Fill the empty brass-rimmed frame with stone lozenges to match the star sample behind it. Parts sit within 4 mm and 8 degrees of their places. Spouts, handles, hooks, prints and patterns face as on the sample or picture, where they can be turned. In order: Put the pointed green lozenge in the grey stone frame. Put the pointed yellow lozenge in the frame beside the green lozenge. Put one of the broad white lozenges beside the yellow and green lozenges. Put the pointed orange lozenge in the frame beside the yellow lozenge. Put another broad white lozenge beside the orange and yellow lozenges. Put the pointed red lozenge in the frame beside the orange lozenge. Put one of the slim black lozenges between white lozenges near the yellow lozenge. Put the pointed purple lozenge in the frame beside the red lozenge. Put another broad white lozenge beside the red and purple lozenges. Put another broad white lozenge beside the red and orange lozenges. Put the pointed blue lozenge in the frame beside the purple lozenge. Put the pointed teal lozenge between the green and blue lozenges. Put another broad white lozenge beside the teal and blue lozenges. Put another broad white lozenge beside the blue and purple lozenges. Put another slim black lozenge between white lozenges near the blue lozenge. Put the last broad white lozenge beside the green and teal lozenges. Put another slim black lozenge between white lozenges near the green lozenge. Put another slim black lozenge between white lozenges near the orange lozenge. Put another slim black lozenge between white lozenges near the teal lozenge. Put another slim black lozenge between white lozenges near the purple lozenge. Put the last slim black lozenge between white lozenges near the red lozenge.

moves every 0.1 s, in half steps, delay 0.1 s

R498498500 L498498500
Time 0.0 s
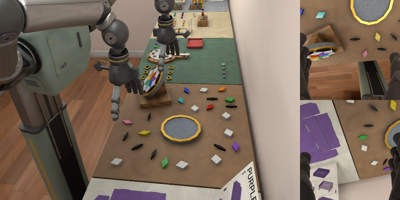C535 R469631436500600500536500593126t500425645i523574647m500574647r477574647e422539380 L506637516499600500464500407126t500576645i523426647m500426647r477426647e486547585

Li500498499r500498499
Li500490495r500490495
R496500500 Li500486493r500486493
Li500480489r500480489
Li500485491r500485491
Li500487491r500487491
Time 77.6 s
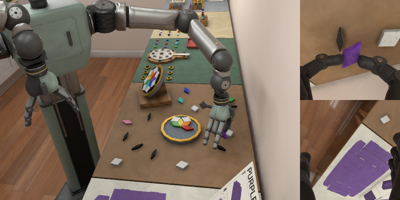C535 R411631427500600500586500551126t500425645i523574647m500574647r477574647e340539412 L555699467507599486568505573020t500520629i523411639m500483630r477406637e529605543

L402500540500504500500e497488544
L402500540r500502501
L406502539503502500500r500505503
L413506539503502500500
L433514528
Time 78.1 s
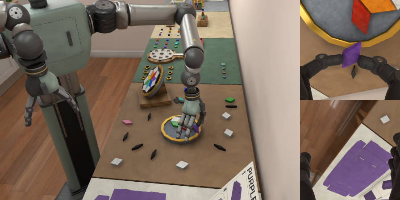C535 R411631426500600500586500551126t500425645i523574647m500574647r477574647e340539412 L530699478508599487570504572020t500520629i523413641m500483631r477409638e528603556

L454518519500502500500
L473512511
hold
hold
L497498500
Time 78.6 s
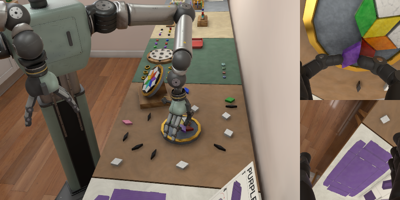C535 R411631426500600500586500551126t500425645i523574647m500574647r477574647e340539412 L519702482508599487570504571020t500520629i523414641m500483631r477412640e527604558

hold
L500500497503500500500
L505500496
L503502497
L500502500
L498504501
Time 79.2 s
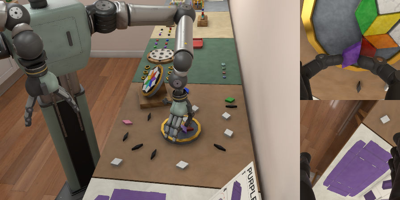C535 R411631426500600500586500551126t500425645i523574647m500574647r477574647e340539412 L520703481507599488571503571020t500520629i523414641m500483631r477412640e527605557

L497506503
L495506504
L495504504
L497504503
L497504503
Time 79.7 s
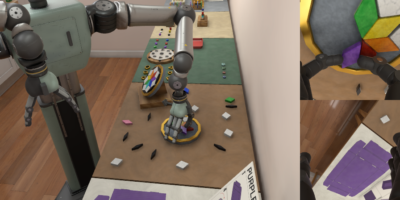C535 R411631426500600500586500551126t500425645i523574647m500574647r477574647e340539412 L520705482508599488570503571020t500520629i523414641m500483631r477412640e527605557

L497502503
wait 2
Lt500498499
Lt500499500m500501500
Lt500501500m500499500
hold
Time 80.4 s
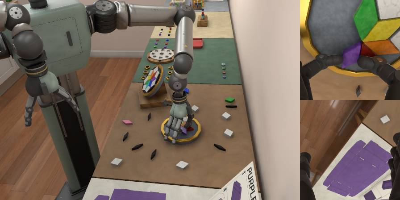C535 R411631426500600500586500551126t500425645i523574647m500574647r477574647e340539412 L520706482508599488570503571020t500520629i523414641m500483631r477412640e527606557

Lt500502500m500498500
Lt500502500i500493495m500497500r500493496
Li500488492r500489493
hold
Li500493495r500495495
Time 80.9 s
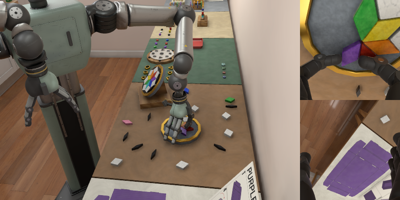C535 R411631426500600500586500551126t500425645i523574647m500574647r477574647e340539412 L520706482508599488570503571024t500522629i523408637m500480631r477406636e527606557

L498490501i500496496r500496497
L497482497t500502500i500496497m500499500r500496496
L495478481501496502500t500505501i500496497m500496500r500495495
L492480458501492504500t500507501m500494500r500496496
L488486428502490506500i500499499
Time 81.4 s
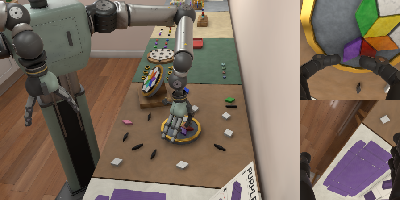C535 R411631427500600500586500551126t500425645i523574647m500574647r477574647e340539412 L519703481507599489570503572027t500523629i523398630m500478631r477402633e527605555

L486494406505490506500
L483496393505490506500t500502500i500499499
L482498391503488507500i500498498e491510384
L483502396502488506500r500496497e486494383
L485506404502490506500e480496395
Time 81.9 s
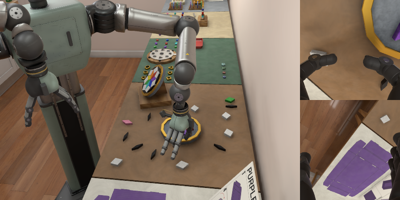C535 R411631426500600500586500551126t500425645i523574647m500574647r477574647e340539412 L516702456501600493562505578038t500529629i523399631m500473631r477403634e528609529

L488516428501490507500e478510418
L491524451501490507500r500496496
L497516477500494503500
Li500497497r500496497
Lr500497498
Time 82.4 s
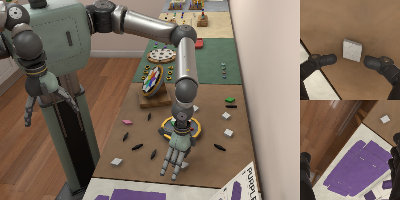C535 R411631426500600500586500551126t500425645i523574647m500574647r477574647e340539412 L514706438496600494555507583038t500529629i523399631m500473631r477401632e523611511

Lr500496497
Lr500499499
hold
hold
hold
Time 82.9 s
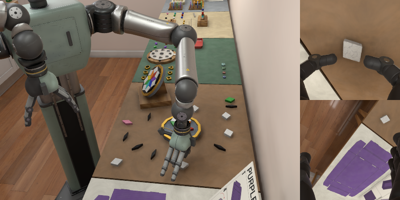C535 R411631426500600500586500551126t500425645i523574647m500574647r477574647e340539412 L514706438497600494555507583038t500529629i523399631m500473631r477398629e523611511

hold
L501510502t500499499i500498498m500501499
L503522500t500497499i500500499m500505498r500502502
L503526500t500498500i500498498m500502500r500500499
L500520500500500500500t500498500m500502500r500501500
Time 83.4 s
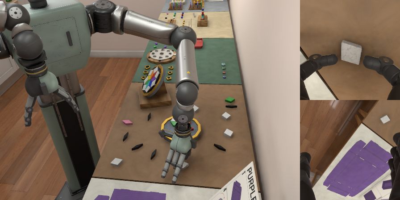C535 R411631426500600500586500551126t500425645i523574647m500574647r477574647e340539412 L515709438497600494555507584035t500528629i523401632m500476630r477398630e523612511

L498512501t500497499i500499499m500503499r500502502
Lt500499500i500496496m500499500r500496496
Lr500496496
L498498501t500499500i500495496m500500501
Lt500496500m500504501
Lt500495500
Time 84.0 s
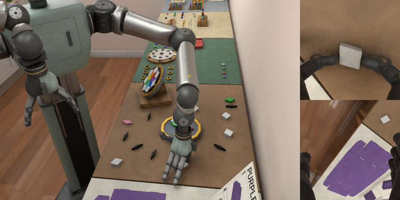C535 R411631426500600500586500551126t500425645i523574647m500574647r477574647e340539412 L515712438497600494555507584033t500526629i523401632m500476630r477401632e522613510

Lm500505500
Lt500501500m500501499
Lt500499499i500502502m500504498r500498498
L497496500i500505504r500501500
L497478503500494500500t500497499i500506505m500505499r500502502
L499458508502486499500i500506505m500504499r500501501
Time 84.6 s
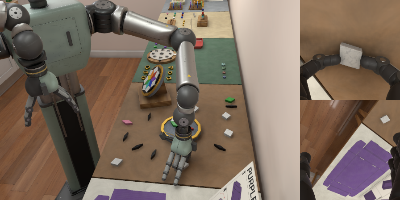C535 R411631426500600500586500551126t500425645i523574647m500574647r477574647e340539412 L515711438496600494554507584027t500524629i523401632m500479630r477405635e522613510

L507442528502476499500i500506505r500501500
L513438551503470497500t500497499i500506504m500504498e521456542
L519454575504466499500i500503502e523458561
L523478592504466499500r500505503e519480572
L526496600503466500500i500503502r500506504e515492583
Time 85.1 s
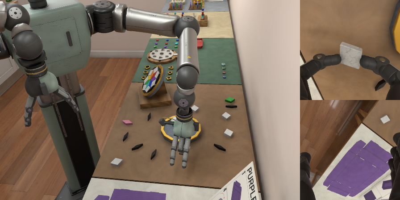C535 R411631426500600500586500551126t500425645i523574647m500574647r477574647e340539412 L519699451499600496531504595026t500524629i523408638m500480631r477407636e527605520

L528500598503466500500
L525502592503466500500
L523506584504468499500
L517514566506468501500
L509518547504468502500
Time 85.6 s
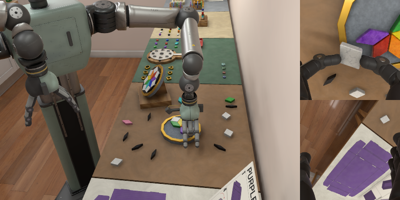C535 R411631427500600500586500551126t500425645i523574647m500574647r477574647e340539412 L526700475501600499500501600026t500524629i523411640m500480631r477413640e529604543

L504512525503480500500
R497500500
hold
hold
hold
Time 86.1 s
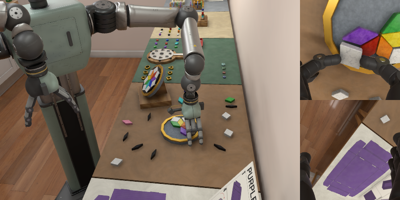C535 R411631426500600500586500551126t500425645i523574647m500574647r477574647e340539412 L527702480500600500488500599026t500524629i523411640m500480631r477413640e529604547

hold
L500500500
L502502499499498498500
L500506497
L499508498500498500500
L497506503
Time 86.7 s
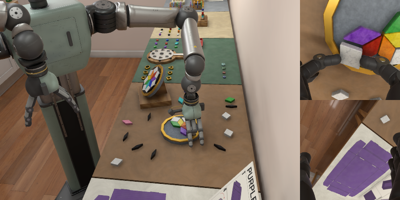C535 R411631426500600500586500551126t500425645i523574647m500574647r477574647e340539412 L528704479501600500487500599026t500524629i523411640m500480631r477413640e529604547

L495504504
L495504504
L496506501
L496504501
hold
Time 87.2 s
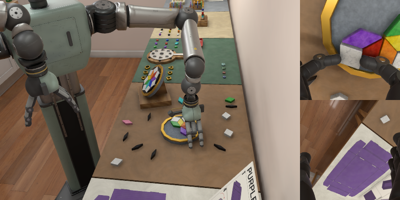C535 R411631426500600500586500551126t500425645i523574647m500574647r477574647e340539412 L527706480500600500486500599026t500524629i523411640m500480631r477413640e529605547

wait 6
Lt500498499m500502499
Lt500501500m500501500
Lm500499500
hold
Lt500502500i500494496m500496500r500493496
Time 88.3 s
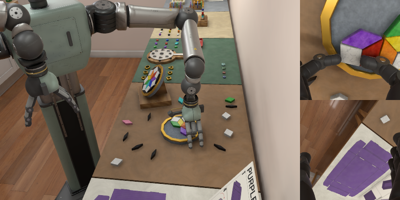C535 R411631426500600500586500551126t500425645i523574647m500574647r477574647e340539412 L527706480500600500486500599027t500524629i523411640m500479631r477413640e529605547

Li500490493m500497500r500489493
Li500490492r500489492
Li500493494
L497492500i500496496r500496497
L497484500i500494494r500496496
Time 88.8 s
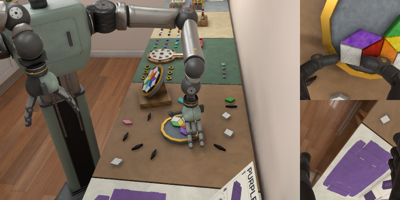C535 R411631426500600500586500551126t500425645i523574647m500574647r477574647e340539412 L527706480500600500486500599032t500526629i523403634m500476631r477402633e529605547

L498480510499494498500t500503500i500493494m500497500
L502480524497484500500r500497497
L508482548497474500500i500496496m500497500
L512488572497468500500i500499499
L516494590497468500500
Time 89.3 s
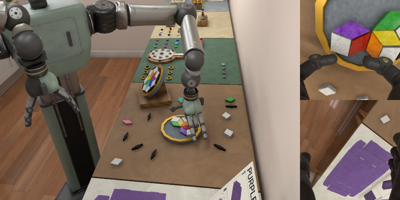C535 R411631426500600500586500551126t500425645i523574647m500574647r477574647e340539412 L529701487501600498472502596037t500528629i523397629m500473631r477398629e528603553

L517498594497468500500
L518500596497466500500
L518500596496466498500
L518502596497468497500
L516506590497468497500
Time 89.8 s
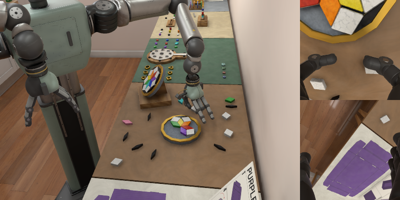C535 R411631426500600500586500551126t500425645i523574647m500574647r477574647e340539412 L534701513503600496444505583038t500528629i523397629m500473631r477398629e521597577

L513512574499468498500
L508520552499466498500
L504520530499474498500
hold
hold
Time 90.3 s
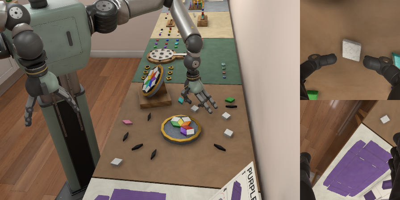C535 R411631426500600500586500551126t500425645i523574647m500574647r477574647e340539412 L537706527505600496424507565038t500528629i523397629m500473631r477398629e515592588

hold
hold
L500510503t500498500m500502499
L501522504499498498500t500496499i500503503m500505498r500503503
L500524503t500499500i500501500m500501500r500499500
L498520501t500498499i500502501m500503499r500502502
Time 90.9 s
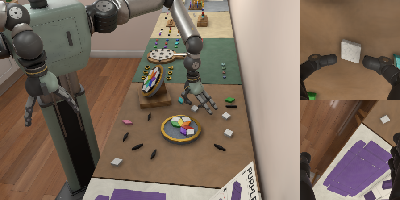C535 R411631426500600500586500551126t500425645i523574647m500574647r477574647e340539412 L537708528506600496424507565035t500527628i523398630m500475630r477398630e515593588

L498512501500500500500t500500501i500499499m500499501r500499499
L497504500i500496496
L497500500i500496496r500497497
Li500496496
Li500498498
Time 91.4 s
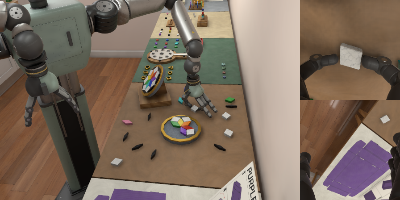C535 R411631426500600500586500551126t500425645i523574647m500574647r477574647e340539412 L537712528506600495424507564033t500526629i523401633m500475631r477400631e516593587

Lt500498500i500496496m500502500r500498498
Lt500495500m500505500
hold
Lt500496500m500505500
Lt500501499i500496496m500502499
Lt500499499i500499499m500504498r500500499
L497494500t500499498i500501501r500502502
L497474500501498502500t500497498i500502502m500504498r500503503
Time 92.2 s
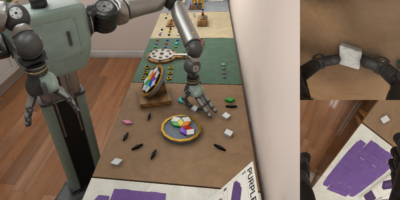C535 R411631426500600500586500551126t500425645i523574647m500574647r477574647e340539412 L537712528506600495424507564027t500524629i523403634m500479630r477402633e516593587

L497454493501496502500t500497499i500502501m500504499r500502502
L491440466501494502500i500502501r500502502
L487440436503492503500i500502501m500504499
L484458410503490503500i500505503
L483484396503490503500i500506504m500505498
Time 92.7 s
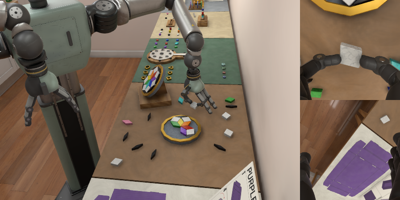C535 R411631427500600500586500551126t500425645i523574647m500574647r477574647e340539412 L536699518504600497420505560026t500523629i523407636m500480630r477407637e517593585

L482500394503492503500
L481504400503492503500e536528402
L484512423503492503500e526516415
L488518450503492503500i500502501r500499499e516516436
L491512476e507514467
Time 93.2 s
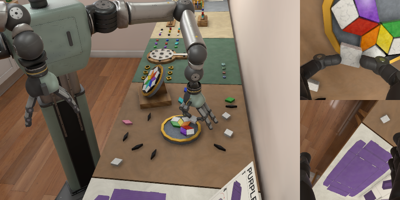C535 R411631426500600500586500551126t500425645i523574647m500574647r477574647e340539412 L532701493501600500415501553026t500523629i523412640m500480630r477407638e526601562

Le503502488
L498498501
hold
hold
L496500501
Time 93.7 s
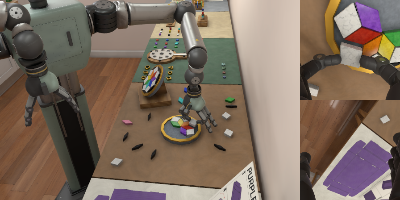C535 R411631427500600500586500551126t500425645i523574647m500574647r477574647e340539412 L532702491500600500415500552026t500523629i523414641m500480630r477410639e527602558

L497504503
L497506503
L497506503
L496506501
L494506499
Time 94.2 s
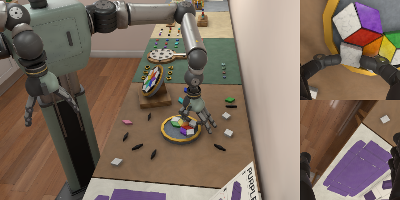C535 R411631426500600500586500551126t500425645i523574647m500574647r477574647e340539412 L532704491500600500415500552026t500523629i523414641m500480630r477410639e527602558

L494506499
L496506501
L498504501
hold
hold
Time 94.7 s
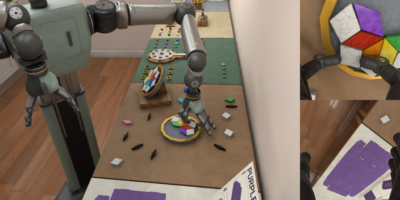C535 R411631426500600500586500551126t500425645i523574647m500574647r477574647e340539412 L531706491500600500415500552026t500523629i523414641m500480630r477410639e527603557

hold
Lt500498499m500502499r500498499
Lt500500501m500501500r500499500
Lt500501500m500499500
hold
Lt500502500m500498500
Lt500503500m500498500
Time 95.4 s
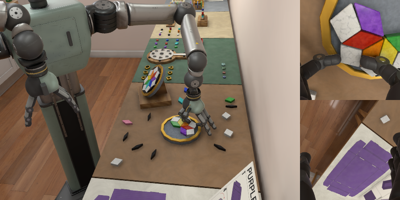C535 R411631426500600500586500551126t500425645i523574647m500574647r477574647e340539412 L531706491500600500415500552027t500524629i523414641m500479631r477411640e527603557

Lt500503500m500498500
Lt500503500
L496494501
L496484501
L498478510499498498500t500500501i500495497m500499500r500495496
L498478527499494498500t500499500i500489493r500494496
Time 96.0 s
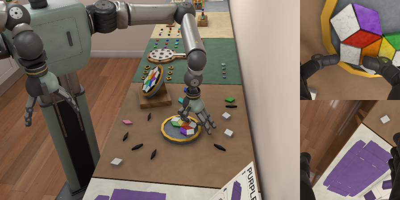C535 R411631426500600500586500551126t500425645i523574647m500574647r477574647e340539412 L531704491500600500415500552032t500527629i523414641m500477631r477411640e527603558

L498482555499490498500i500488492r500489492
L498490584499490498500i500490492
L497496602499490498500t500499500i500494495r500495496
L497498608499488498500i500496496r500495495
L496498611499488498500i500497497
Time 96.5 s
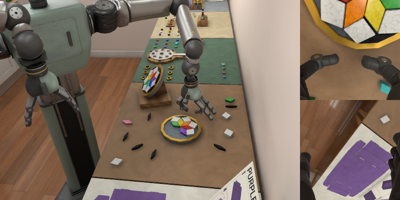C535 R411631427500600500586500551126t500425645i523574647m500574647r477574647e340539412 L531701511502600499410502544032t500526629i523400631m500476631r477401633e522598574

L497498608499490498500
L498498607500490497500
L498498607500490497500
L497500608499490498500r500499500e439468567
L498500609499488498500e436474561
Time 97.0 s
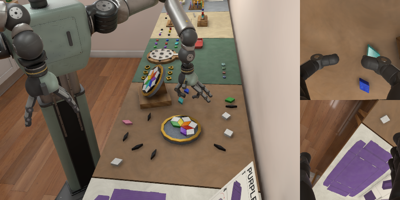C535 R411631426500600500586500551126t500425645i523574647m500574647r477574647e340539412 L531701540504600498407505535032t500526629i523398629m500476631r477398629e508588596

L498502607499488498500
L497506605500490497500
L496512588500490497500
L498520561500488497500
L498520535500492497500
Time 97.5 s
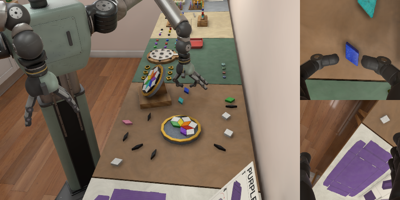C535 R411631427500600500586500551126t500425645i523574647m500574647r477574647e340539412 L530704567506600498403506525032t500526629i523398629m500476631r477397629e493580609

hold
hold
L497498500
hold
L498504501500498500500m500501500
L498516501t500498499i500501502m500504498r500502501
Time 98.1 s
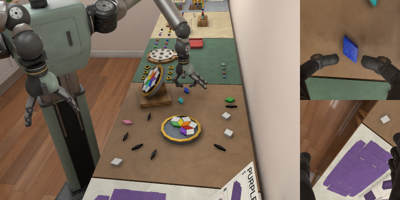C535 R411631426500600500586500551126t500425645i523574647m500574647r477574647e340539412 L530706569507600498403507523032t500526629i523398629m500476631r477397629e492580610

L500522500t500499500i500499500m500501500r500500499
L500520500499498498500i500500501m500502500r500500499
L498514501t500498499i500504504m500503499r500503503e504512499
L497506500t500501500i500501500m500500501r500499500
L497502500t500498499i500501501m500503499r500500501
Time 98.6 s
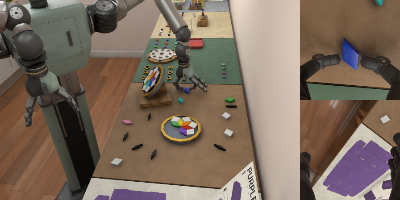C535 R411631426500600500586500551126t500425645i523574647m500574647r477574647e340539411 L531711570507600498403507521028t500525629i523398630m500479630r477399630e494583609

Lt500499501i500498498m500499501r500498498
Lr500499499
Lm500501501
Lt500496500m500505500
Lt500495500
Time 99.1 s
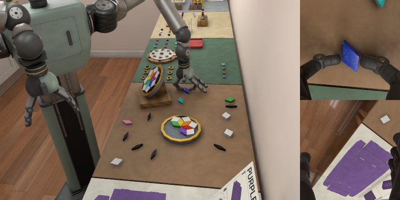C535 R411631426500600500586500551126t500425645i523574647m500574647r477574647e340539411 L531712569507600498403508521026t500523629i523400632m500479631r477397629e494583609

Lt500495500m500505500
Lt500500499m500502499r500501501
Lt500499498i500499499m500505497r500504504
L497496500i500502501r500506505
L497478500500504500500t500497499i500503502m500505498r500506505
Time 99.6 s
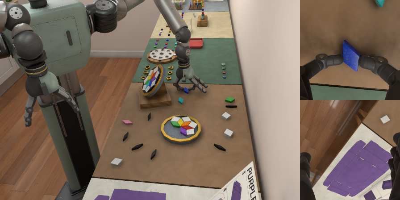C535 R411631426500600500586500551126t500425645i523574647m500574647r477574647e340539411 L531712569507600498403508521021t500521629i523402633m500483630r477399631e494583609

L496458495500510500500i500502502m500504499r500506505
L492442473500516500500r500506505
L486440447500520500500t500497499i500499499
L482458423500522500500r500501501
L479480407500522500500
